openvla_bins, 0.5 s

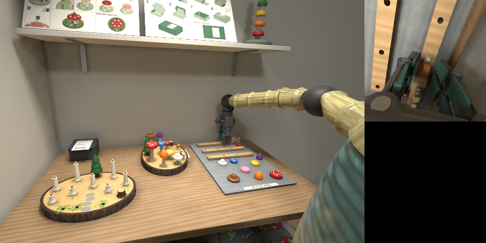R 261 106 1175, -4 96 29, -26 -29 92, 36. Base. Camera 480, 4 -96 -29

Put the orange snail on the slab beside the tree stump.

128 129 128 128 128 128 23 128 128 128
